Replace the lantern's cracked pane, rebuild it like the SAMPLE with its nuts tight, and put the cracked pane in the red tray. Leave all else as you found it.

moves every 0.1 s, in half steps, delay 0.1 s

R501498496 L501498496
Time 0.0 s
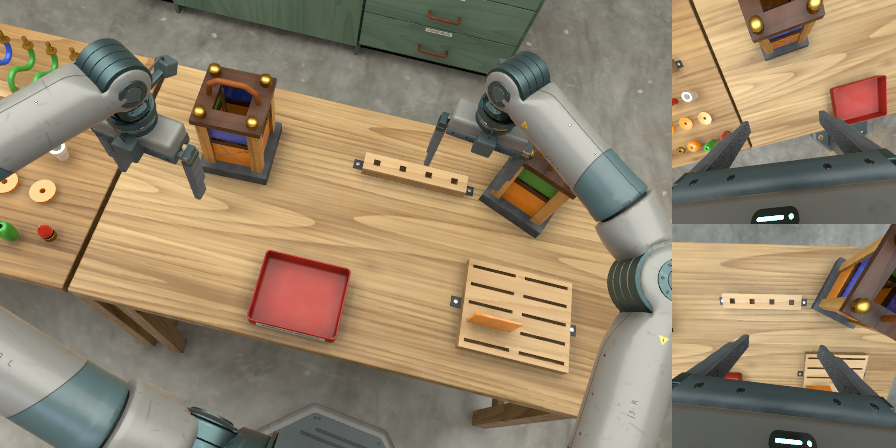C566 R576717374500600500594500466128e621661302 L440704358500600500594500466128e386635292

R501494496 L501492496
R501482496e495486503 L501480496e503482505
R501464498e495468503 L501462498e503464505
R501444498e495450503 L501444498e505446506
R501430496e493440502 L501430496e505436504
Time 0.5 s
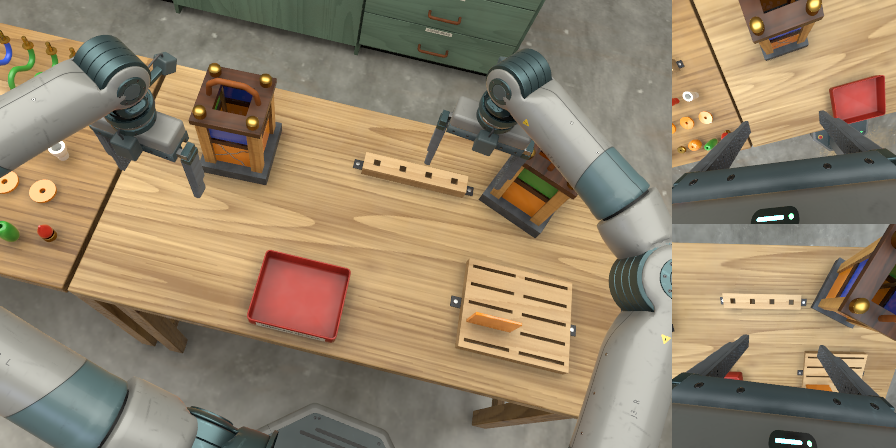C566 R576715374500600500594500466128e621659302 L440702358500600500594500466128e386633292

R501426496e491438501 L501426496e505434504
R501430496e493438502 L503430497e505436504
R501436496e493442502 L501436496e505440506
R501442498e495446503 L501442498e503442505
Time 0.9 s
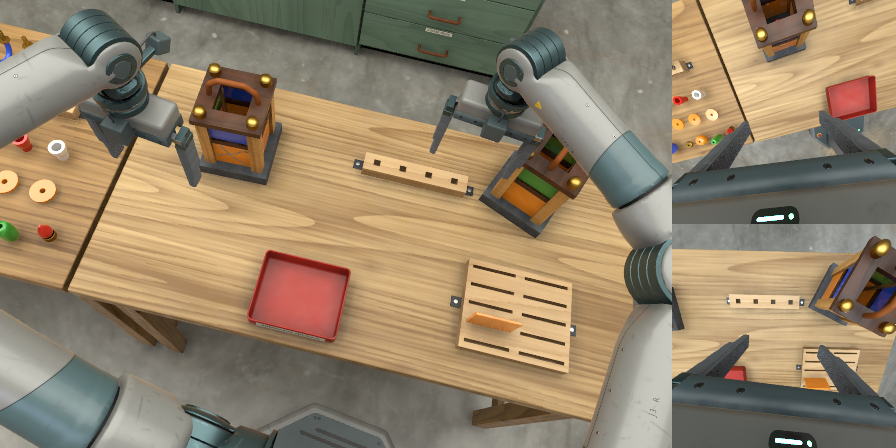C566 R576703374500600500594500466128e620647302 L440690358500600500594500466128e386621292

R501446498e495448503 L501444498e503442505
R501454496e499452504 L501454496e500448506
R501470496 L501470496
hold
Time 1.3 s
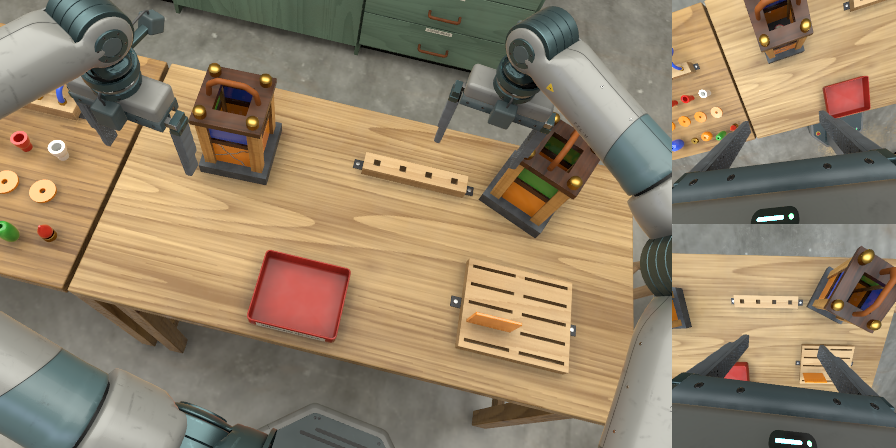C566 R576695374500600500594500466128e620641302 L440683358500600500594500466128e386614292

hold
hold
hold
hold
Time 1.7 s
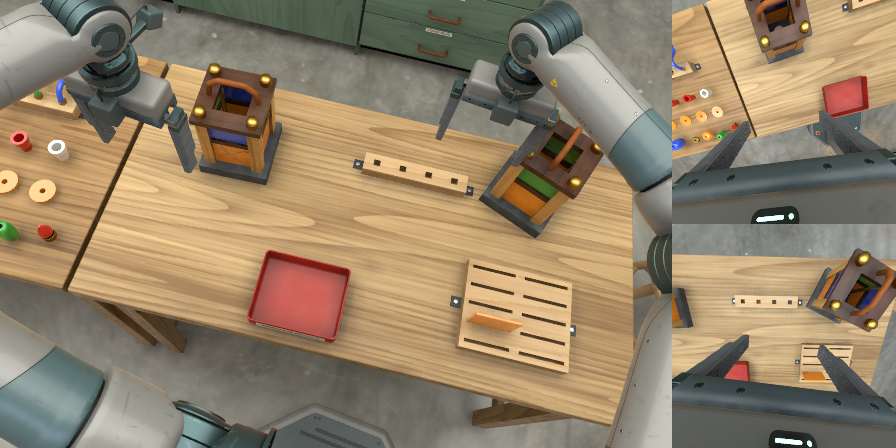C566 R576694374500600500594500466128e621639302 L440682358500600500594500466128e386612292

hold
B501505501
B502513503
L498498499 B504524506
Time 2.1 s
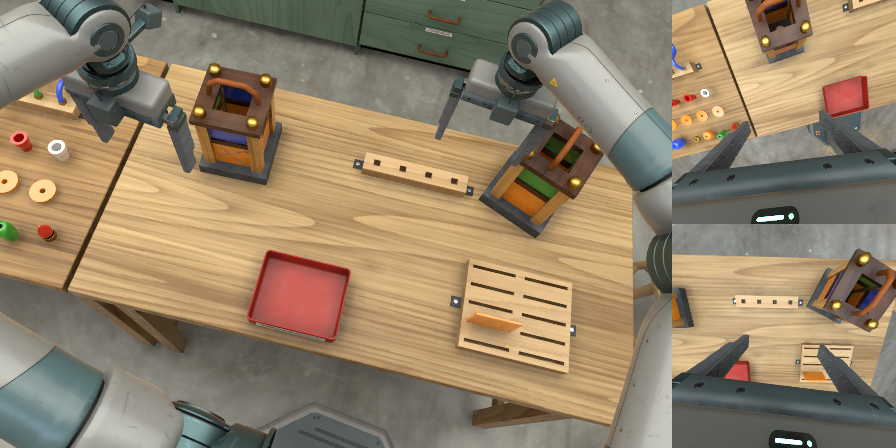C566 R575694375500600500594500466128e618638303 L439681358500600500594500466128e384612293

B505534509
B507543511
B507550512
B508556513
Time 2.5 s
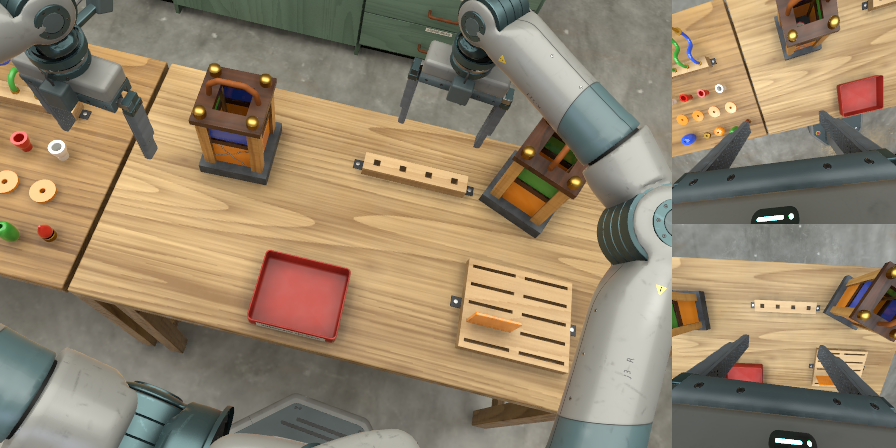C566 R557694384500600500595500468128e605639311 L421681364500600500595500469128e371612296

B509560514
B509562515
B509561516
B509560515
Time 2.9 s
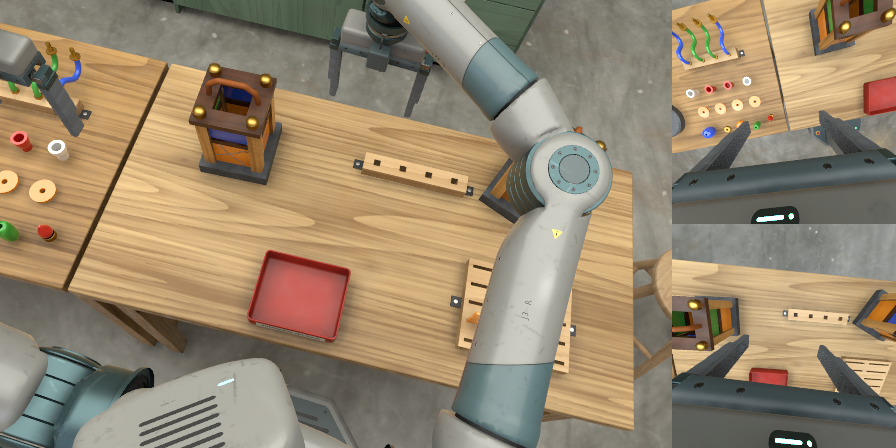C566 R525694398500600500596500473128e578638327 L391681372500600500596500473128e345612301

B508557514
B507552513
B507544511
B506536509
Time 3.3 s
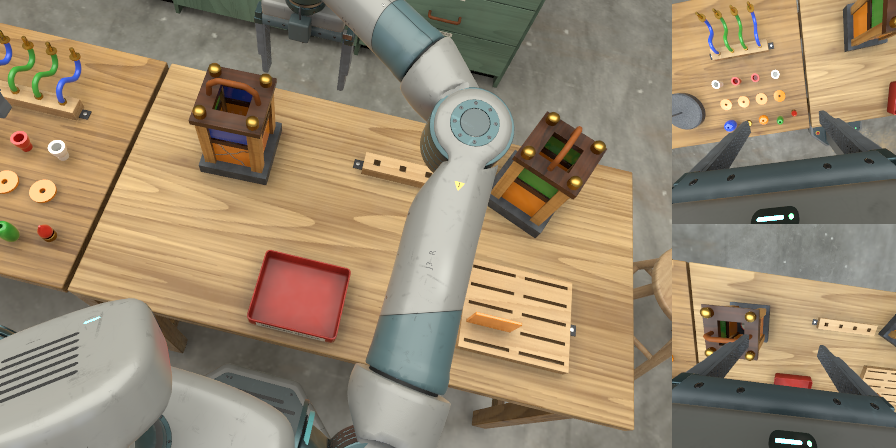C566 R493694410501600500597499477128e547638344 L360681378500600500597499477128e315612306

B504527507
B502517504
hold
hold
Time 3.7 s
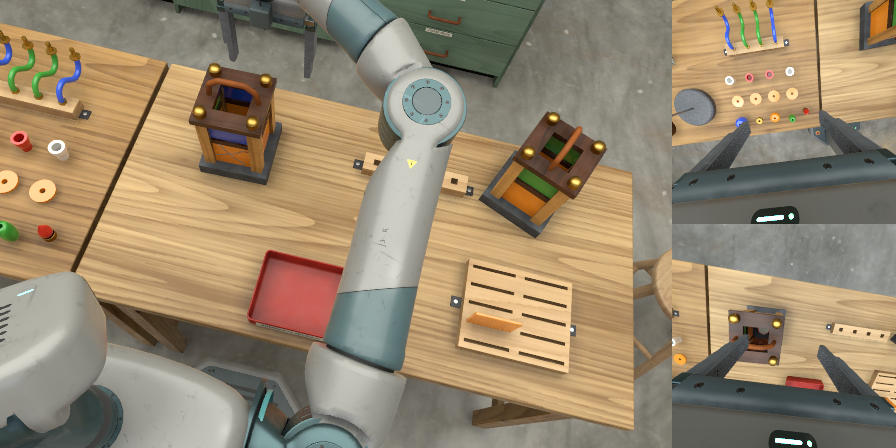C566 R484694414501600500598499478128e538638348 L351681380500600500598499478128e306612307

hold
hold
hold
hold
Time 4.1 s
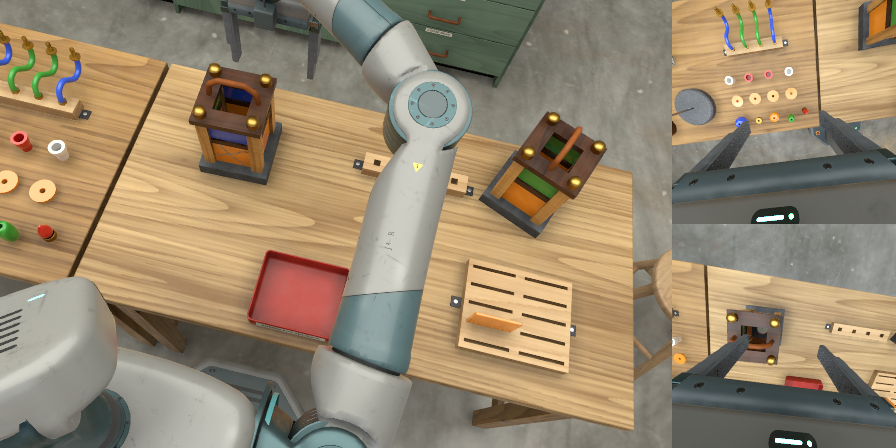C566 R485694413500600500598500478128e538638348 L352681380500600500598500478128e306612307

hold
hold
hold
hold
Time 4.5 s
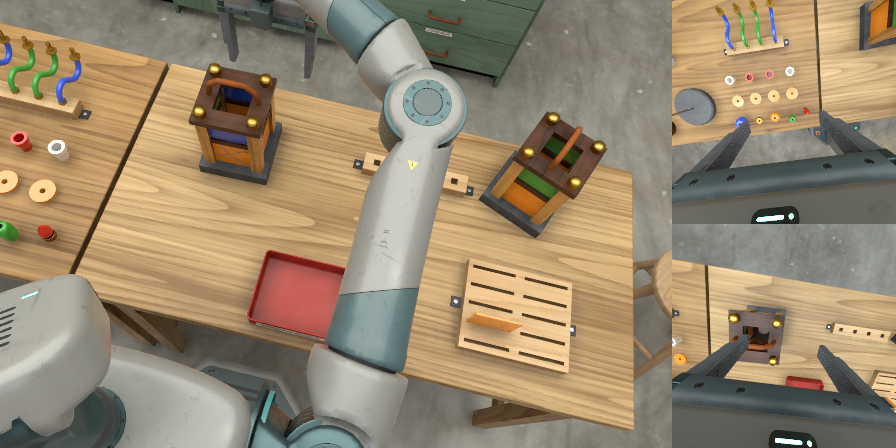C566 R484694413500600500598500478128e538638348 L352681380500600500598500478128e306612307

hold
hold
E498500
E483503
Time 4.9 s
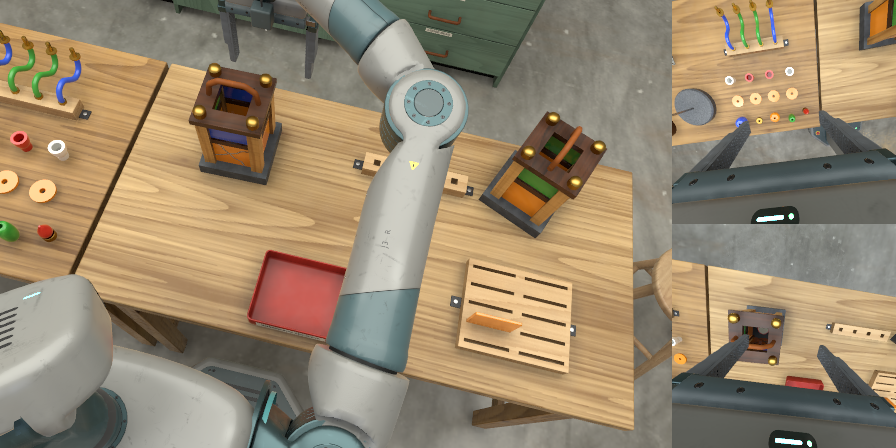C566 R484694414500600500598500478128e538638348 L352681380500600500598500478128e306612307

E454509
E419516
E389523
E371526
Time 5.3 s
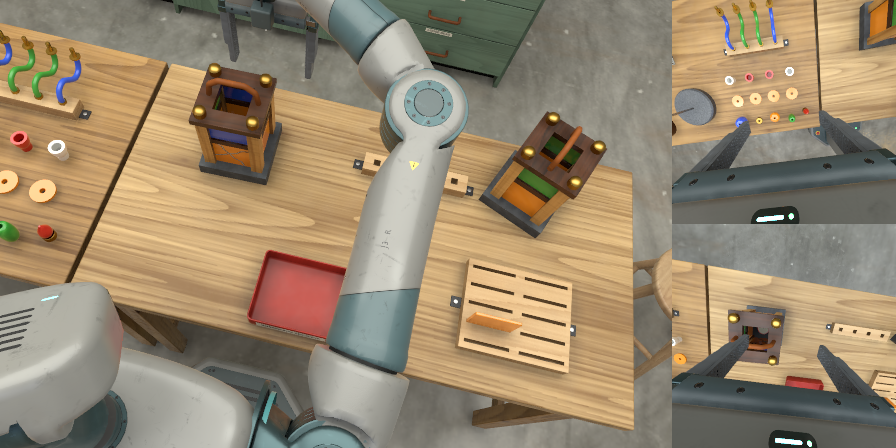C566 R484694414500600500598500478128e538638348 L352681380500600500598500478128e306612307

E367527
E379524
E406519
E443512
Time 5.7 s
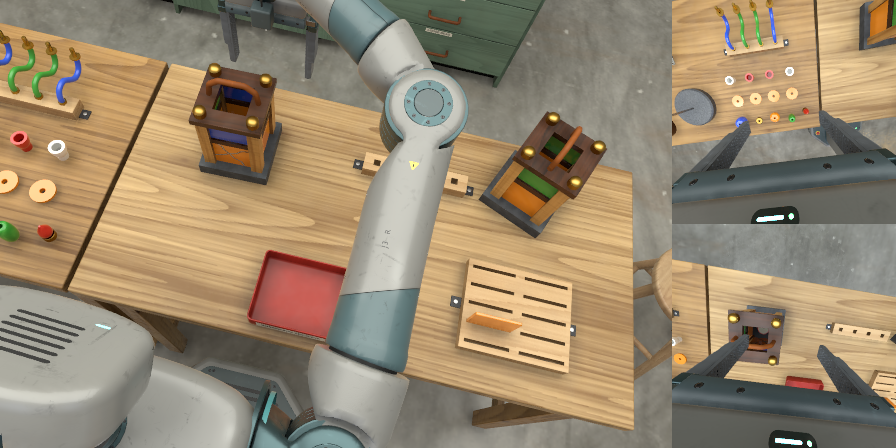C566 R484694414500600500598500478128e538638348 L352681380500600500598500478128e306612307

hold
hold
hold
hold
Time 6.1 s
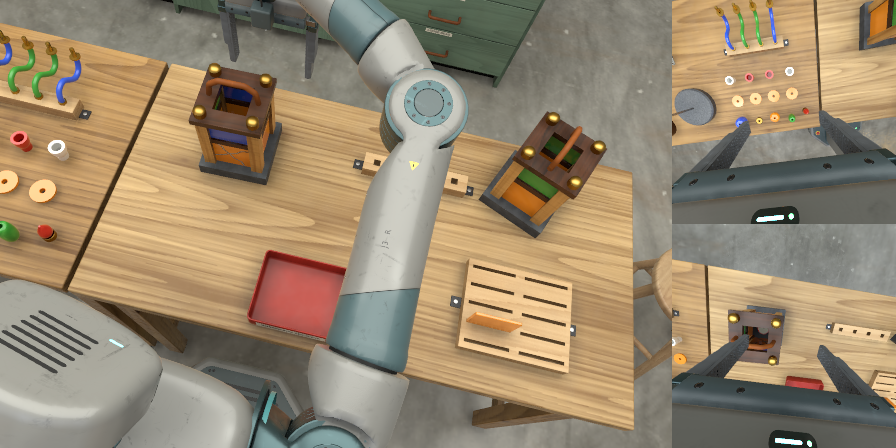C566 R484694414500600500598500478128e538638348 L352681380500600500598500478128e306612307

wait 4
L500498496
L496498496502502499500
L493498495501502497500
L488498495502504495500
L486498494504506494500e487516488
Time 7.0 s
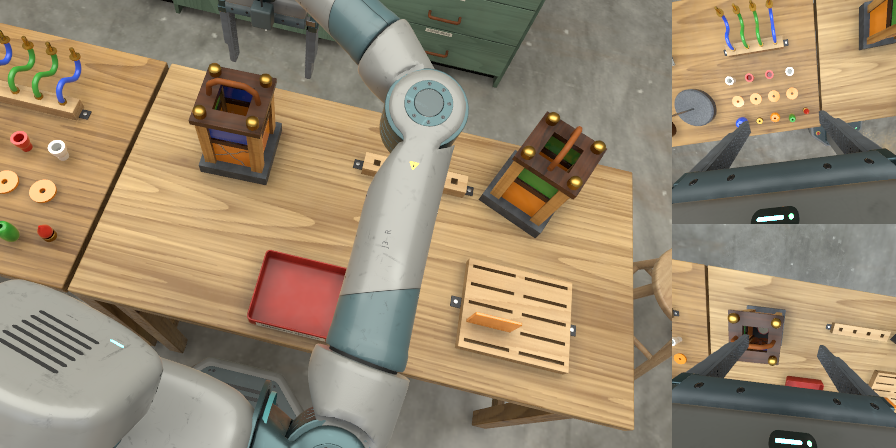C566 R484694414500600500598500478128e538638348 L351681380501600500597499477128e305614306

L483498493504506494500e484518486
L481500494503508492500e483520484
L479500493504510491500e478528484
L479504493505512488500e475536481
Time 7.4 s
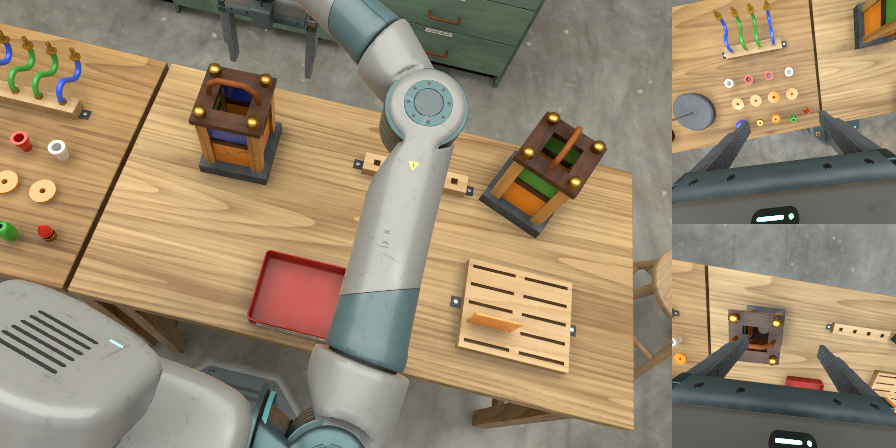C566 R484694413500600500598500478128e538638348 L348681379505600502596495474128e303616304

L477506494505512488500e474540480
L477508494507514487500e472548480
L479510493506516486500e473552482
L481514494508518485500e471560483
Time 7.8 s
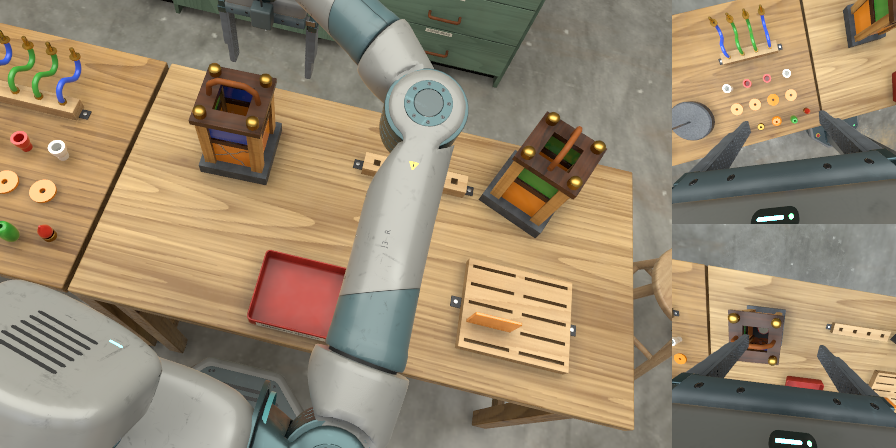C566 R484694414500600500598500478128e538638348 L344683379512599504594490467128e298623300

L487516496508522485500e473562487
L490520498510524484500e473570491
L496522500511526481500e476574497
L502524504511528481500
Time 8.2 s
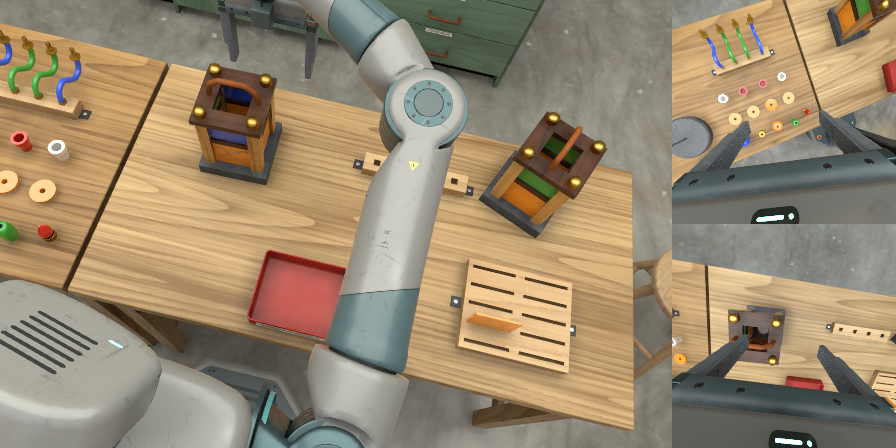C566 R484694413500600500598500478128e538638348 L342686378522597507588483456128e293633297

L507526505513532482500
L514526511513534482500
L522526513515538481500e490590525
L533526517518540482500e494594532
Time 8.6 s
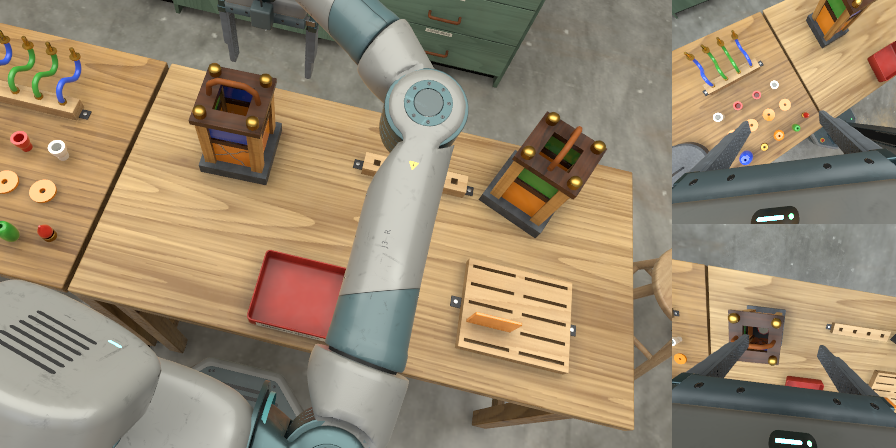C566 R484694413500600500598500478128e538638348 L343690380535593509575478438128e290648297

L542524521520542481500e498596541
L551520526521544483500
L562516529522548482500
L570512532523550484500e519586569
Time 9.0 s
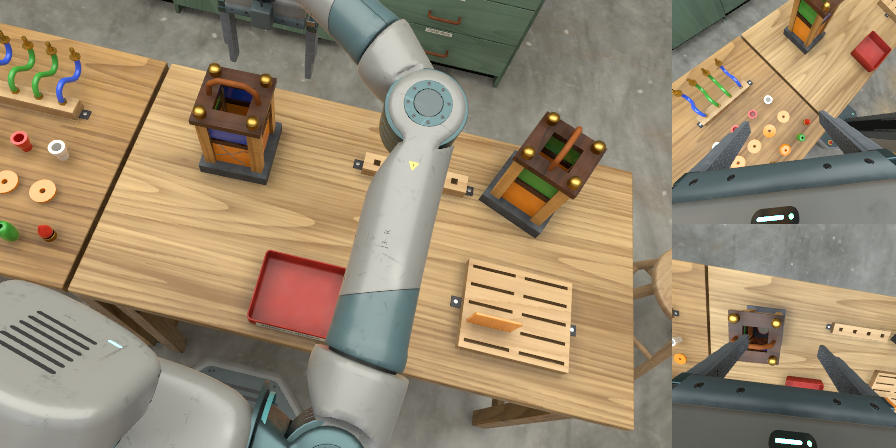C566 R484694413500600500598500478128e538638348 L349694384545589509559478422128e289658301

L578506535526552485500e525576577
L585500535527554486500e532566580
L592496536528554488500e540560587
L598492538529554490500e544544592
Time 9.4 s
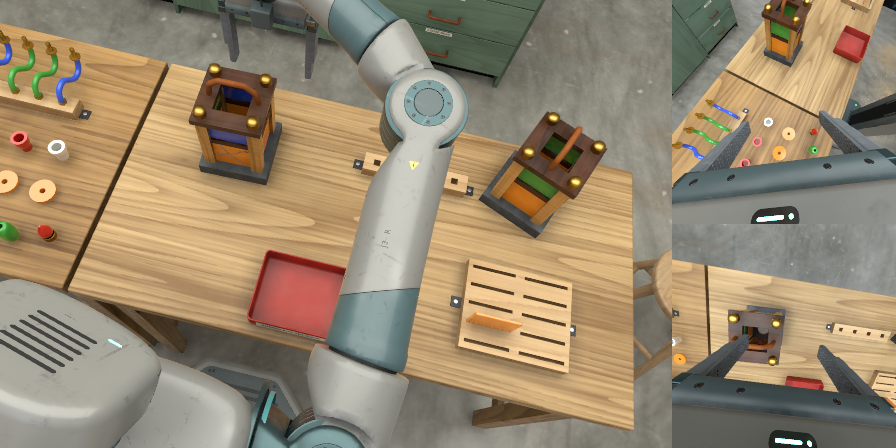C566 R484694414500600500598500478128e538638348 L360695390554584506532486406128e293670312

L600490539528554493500e551534597
L598490538527554495500e552520595
L598492538524552499500e557510595
L595496537521548503500e561500595
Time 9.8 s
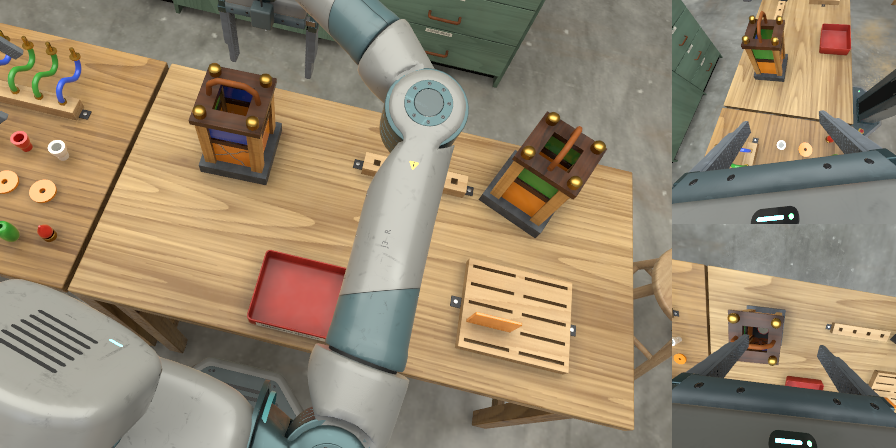C566 R484694414500600500598500478128e538638348 L376694396559581501503499400128e300677326

L590500537519546506500e565492593
L583506536519544511500e564480586
L577510537516542514500e567474585
L570510536515538517500e567464578
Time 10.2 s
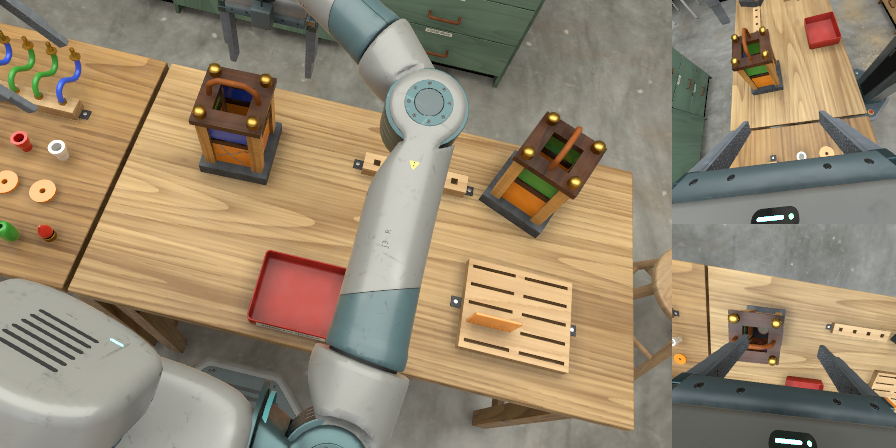C566 R484694414500600500598500478128e538638348 L391695403554584494474510404128e311675343

L563508536514536520500e566458572
L556506535513534521500e562446565
Re493508504 L548502532514532522500e564442560
L540498531513530525500e563440553
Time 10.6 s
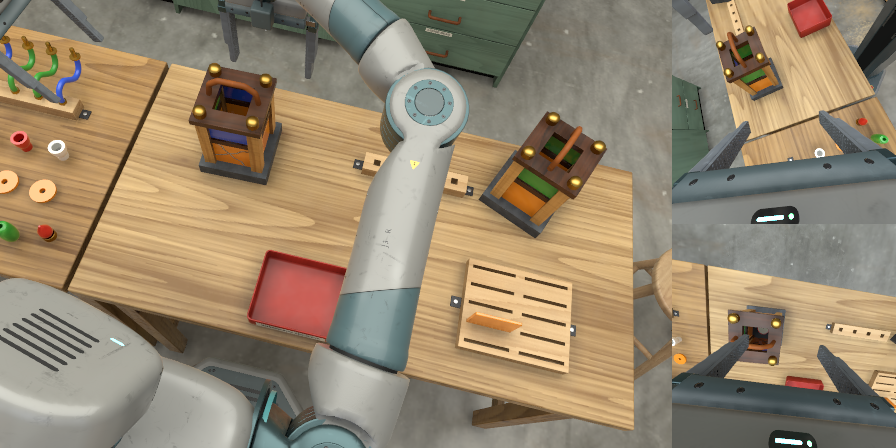C566 R484694414500600500598500478128e538638348 L400697409543590490455512412128e321667354

L533494530513530525500e563438549
L529492530513528525500e558434540
L522488529513526525500e556438535
L514484529513522525500e553438529
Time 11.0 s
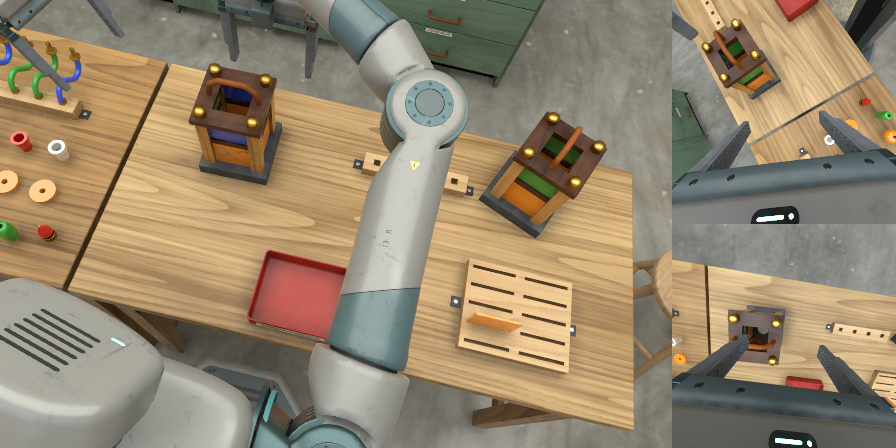C566 R484694414500600500598500478128e538639348 L405697414529595490440510421128e330657360

L509480527513520525500e551440526
L505478524512518523500e546442519
L503476523511518521500e544442516
L497476521511516521500e540448513
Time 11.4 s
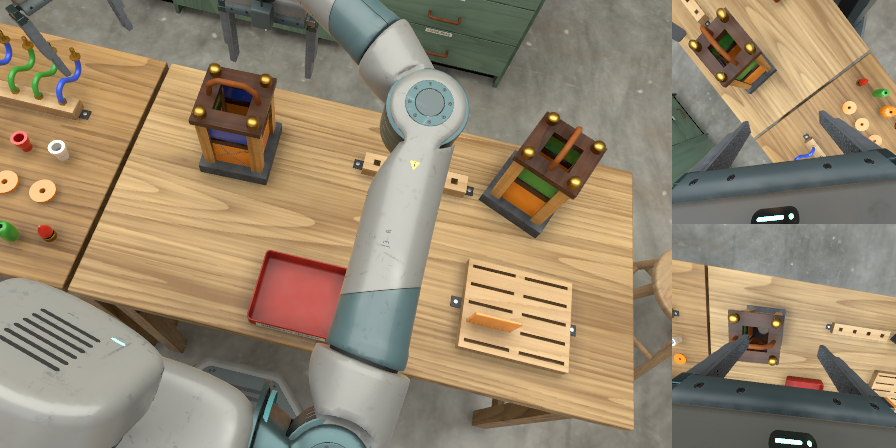C566 R484694414500600500598500478128e538639348 L406694419516598494431507428128e337647363

L497476520510514520500e539450511
L496476518509510518500e536454509
L495476516507508514500e530462507
L495478512506508512500e528468506
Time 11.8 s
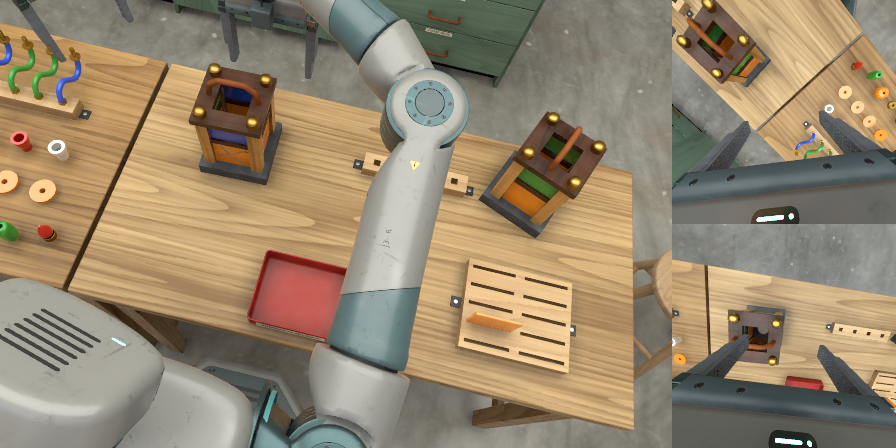C566 R484694414500600500598500478128e538639348 L405690422506600497426503433128e342640364

L496482509505506511500e523476506
L496486506505504509500e521480505
L497488504504502507500
hold
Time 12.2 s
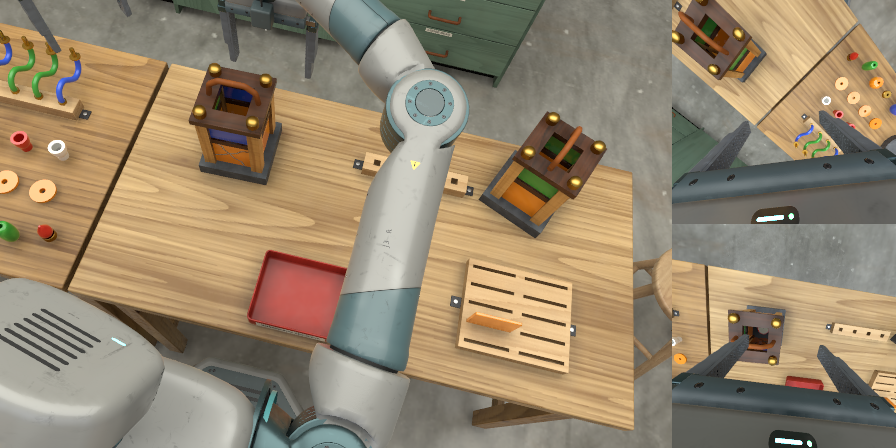C566 R484694414500600500598500478128e538639348 L404688424501600499424500435128e344636364

hold
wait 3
R503498496
L504496494
hold
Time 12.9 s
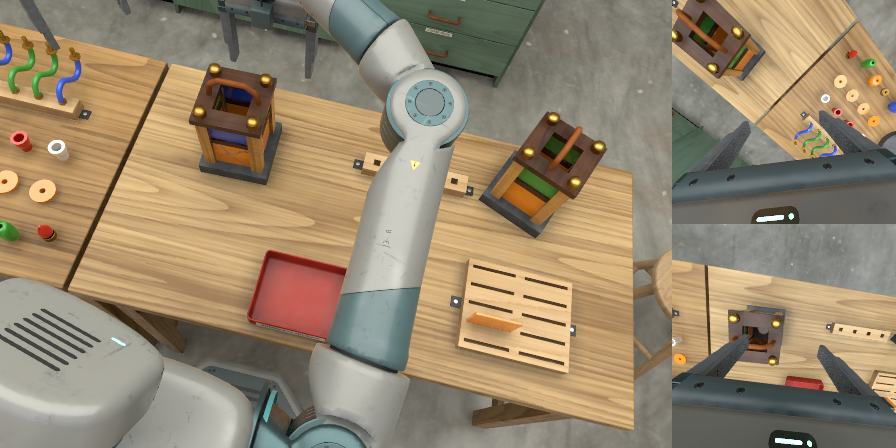C566 R484694414500600500598500478128e538639348 L404688424500600500424500436128e344635364

hold
L503496496
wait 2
R540498477
R582498459 L507498496500504500482
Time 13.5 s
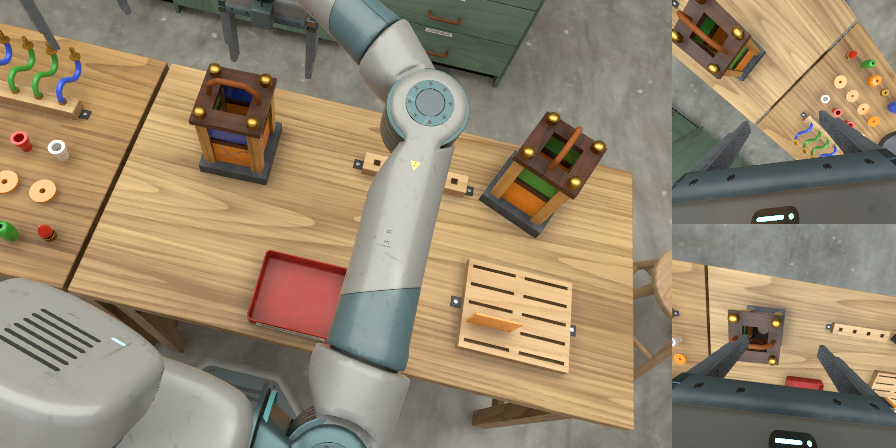C566 R484694414500600500598500478128e538639348 L404688424500600500424500436128e344635364

R622498440 L541500497500526500500
R640498431 L584502498500550500472
R632498433e622502440 L623506500500574500500e592502541
R611498444 L645508503500590500478e613502546
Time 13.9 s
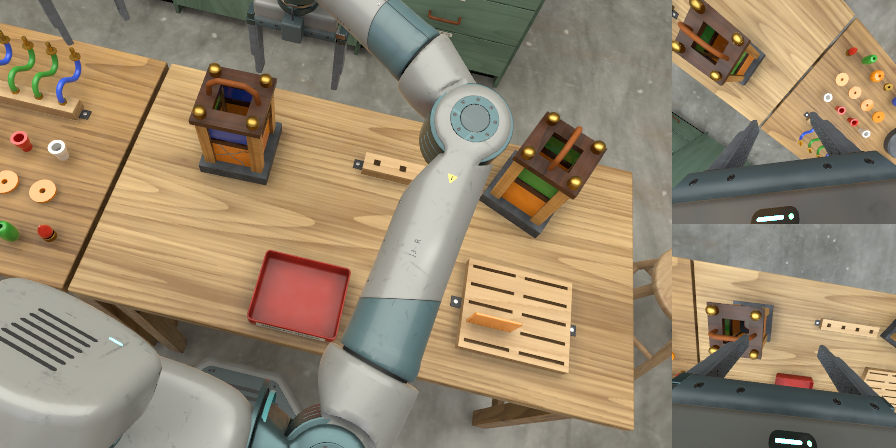C566 R499694407500600500598500478128e554639342 L408688424500600500417500444088e348635366

R570498462 L657510504500598500500e628504545
R536498477 L658510503502600499480e636508543
L656510502502598499500e637512536
L646512500502592499494e633514529
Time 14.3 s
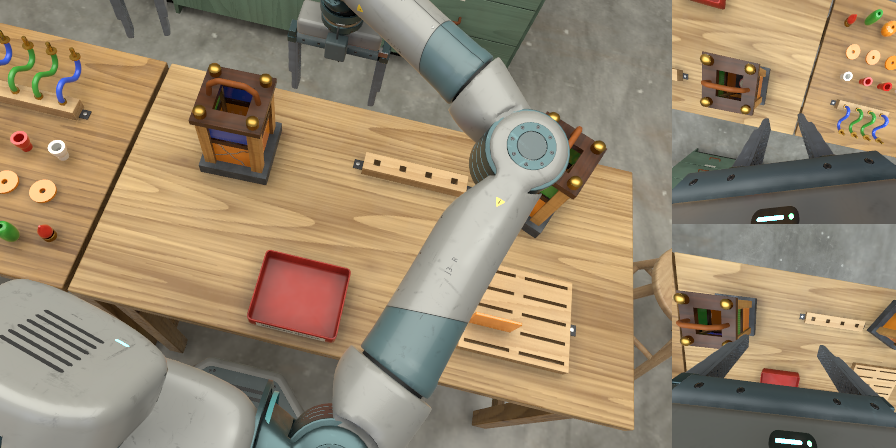C566 R513694400500600500598500478128e567639335 L432689425500600499400500491046e366636373

L618522499502576499500e607520522
L587532499502554499500e580524516
L548526498502532499500
L521516498
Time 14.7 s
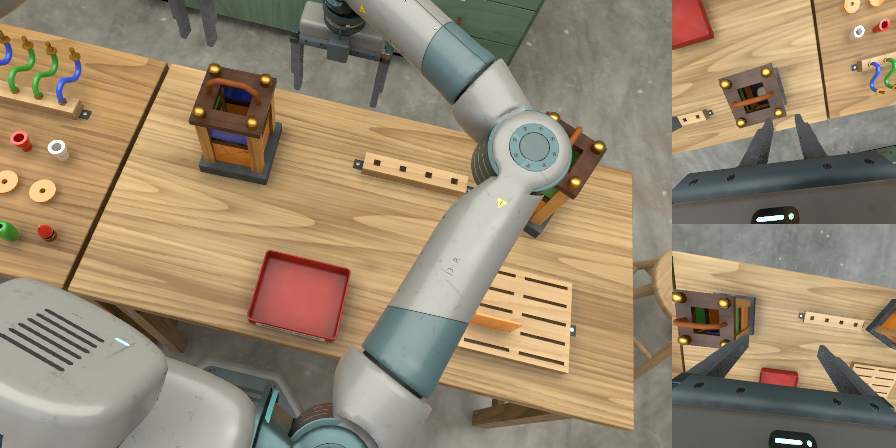C566 R514694399500600500598500478128e567639334 L453693425499600500407500536040e384638377

hold
L501500497
hold
hold
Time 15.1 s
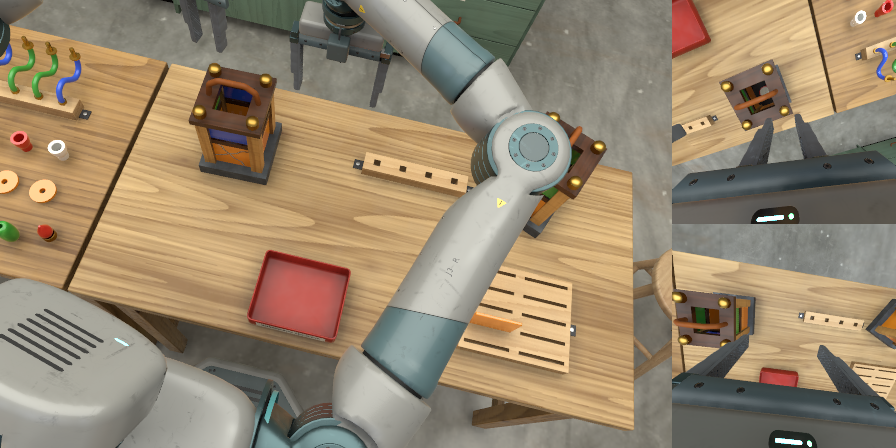C566 R514694399500600500598500478128e567639334 L455695425500600500409500540040e385639377

hold
L499498498
R500496496 L496498500
hold
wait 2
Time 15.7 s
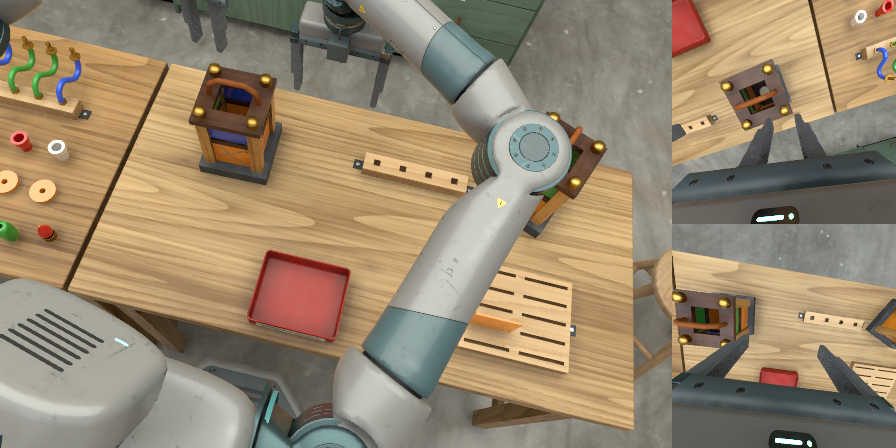C566 R514694399500600500598500478128e567639334 L455695426500600500408500540040e385639377

hold
L498526496
L498554496
L498580496
L497588499e496548511
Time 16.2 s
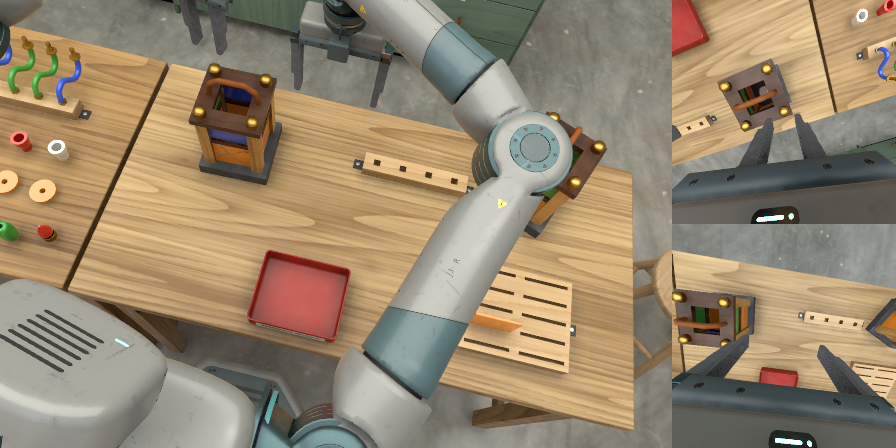C566 R514693399500600500598500478128e567639334 L455698426500600500408500540040e384641378

L499586498e498548510
L498578496e500544509
L500554496e503530505
L500530496500492500460
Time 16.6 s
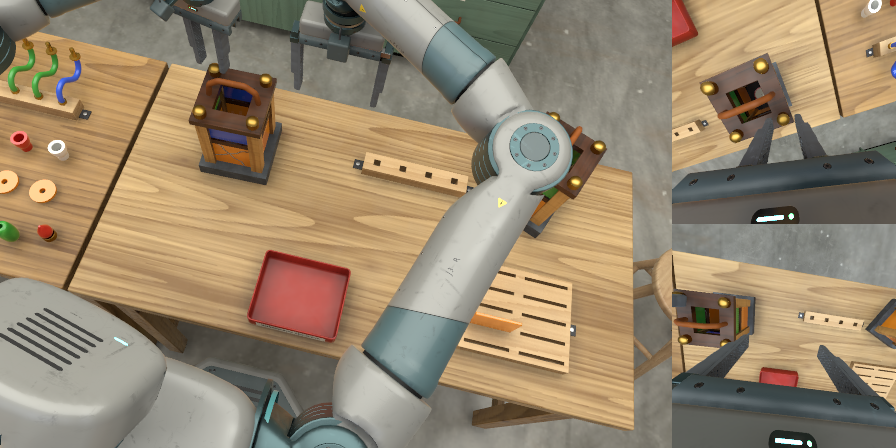C566 R514694399500600500598500478128e567639334 L454712426500600500408500540040e383648379

L499510498500454500500
L499502498500410500500
L497502499500372500500e507500501
L497502499500354500500
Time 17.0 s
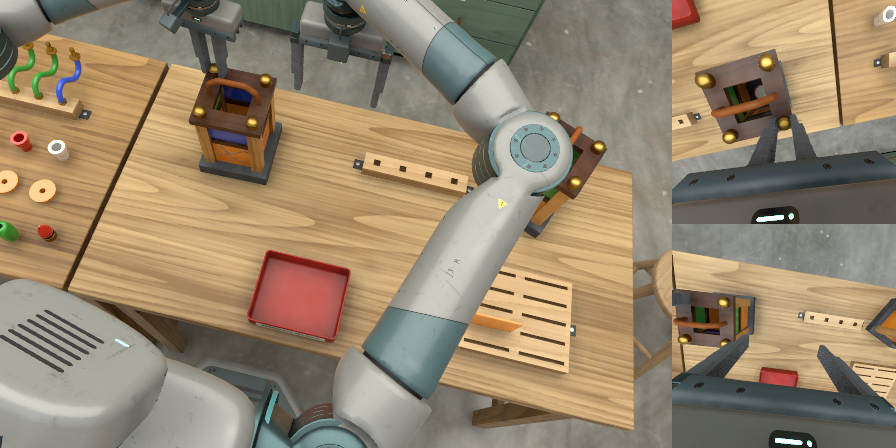C566 R514693399500600500598500478128e567639334 L455715426500600500401500515024e383649379

L497502499500346500500e506492499
L497502499500346500500
L497502499500344500500e508488498
L497502499500344500500
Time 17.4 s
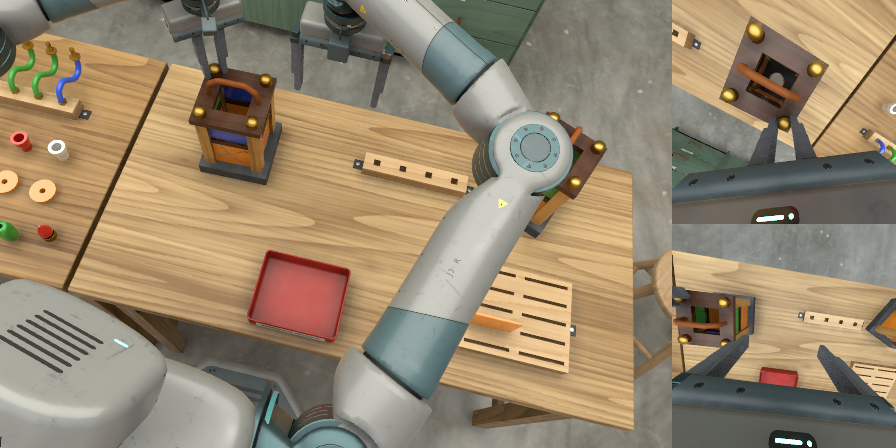C566 R514694399500600500598500478128e567639334 L455715426500600500421500438024e383647379

L497502499500344500500
L497502499500344500500e508488498
L497502499500344500500
L496502497500344500500
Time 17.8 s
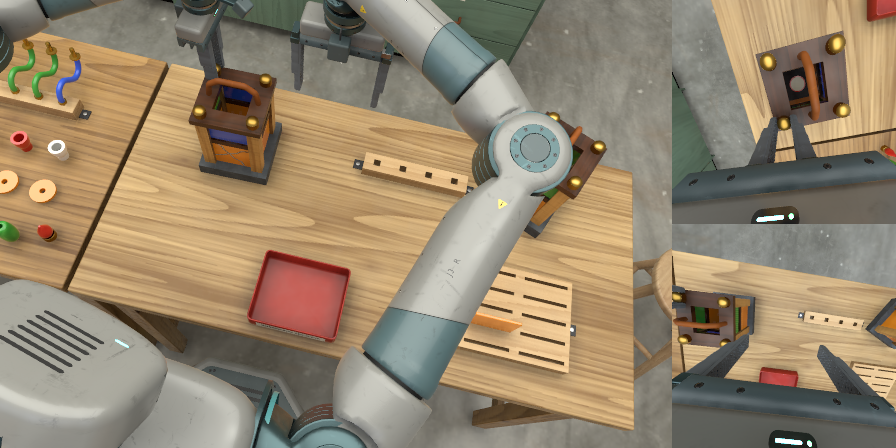C566 R514694399500600500598500478128e567639334 L455715426500600500493500400024e383645379

L496502497500344500500e508486498
L496502497500344500500
L496502497500344500500
L496502497500342500500e513484498
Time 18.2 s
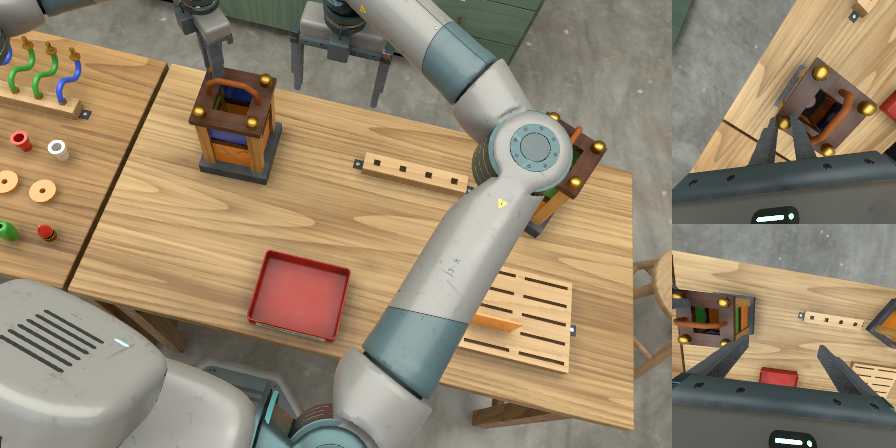C566 R514694399500600500598500478128e567639334 L455715426500600500561500421024e383643378

L498502496500342500500
L498502496500344500500
L498502496500344500500e514484497
L499502498498344501500
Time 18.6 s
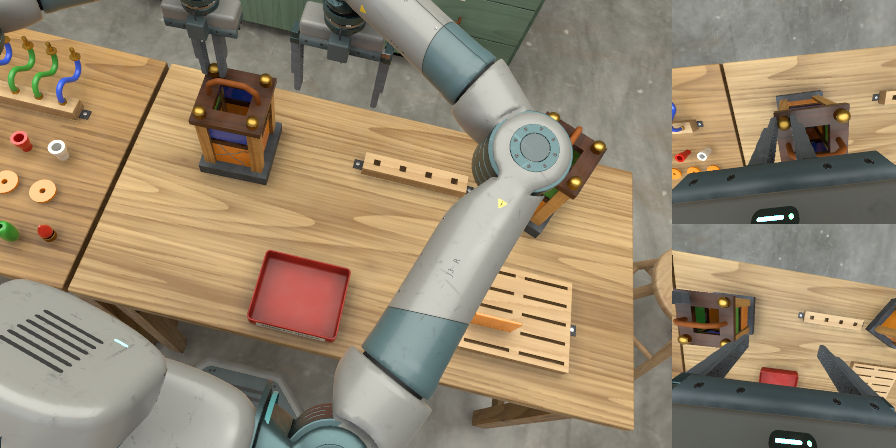C566 R514694399500600500598500478128e567639334 L455715426500600500600500504024e384639377

L499502498498344501500e515482495
L499502498500344500500
L498502496500344500500e515478495
L498502496500352500500
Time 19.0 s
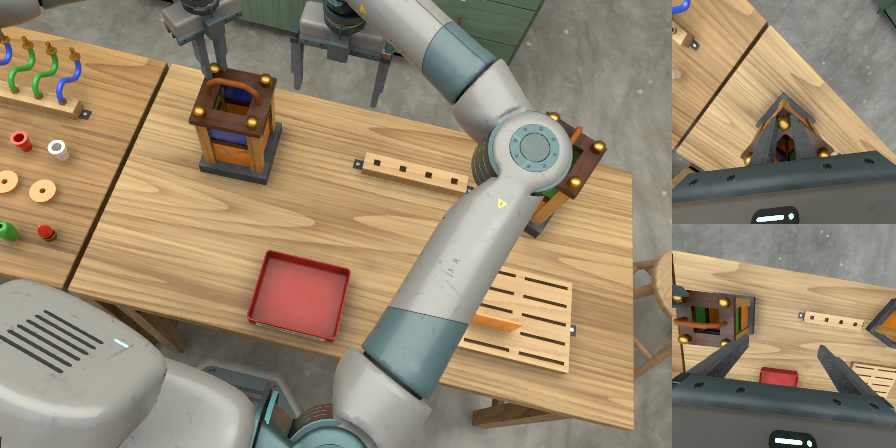C566 R514693399500600500598500478128e567639334 L455715426500600500572500569024e385636377

L498502496500390500500
hold
L499502498500470500500
hold
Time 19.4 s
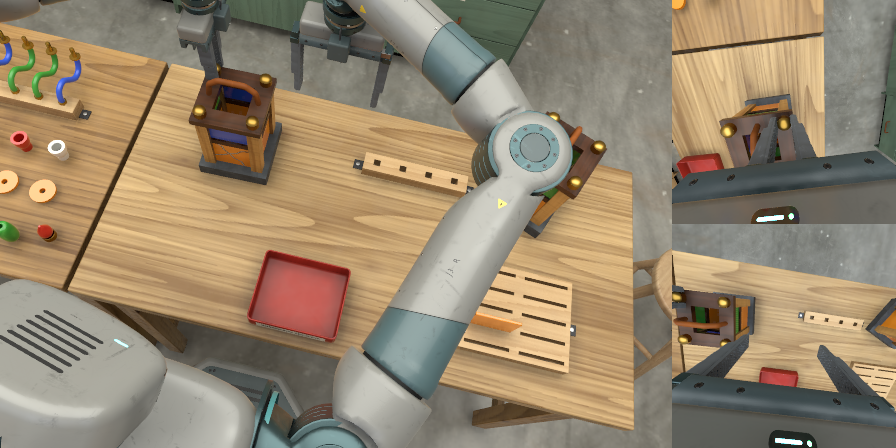C566 R514694399500600500598500478128e567639334 L454715426500600500516500599024e386633376

hold
hold
hold
L499502498500546500510
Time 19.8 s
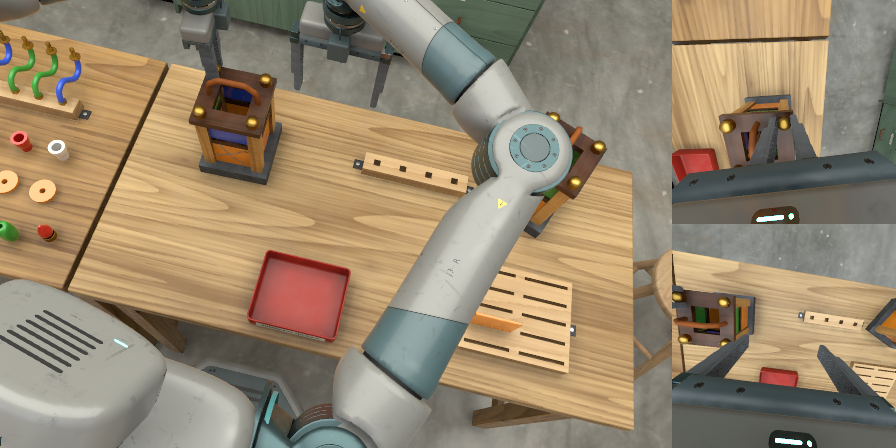C566 R514693399500600500598500478128e567639334 L455715426500600500511500599024e386633376

L499502498500594500500e501520506
L499502498500632500500
L498498496500646500500
L498496496500652500500e499526507
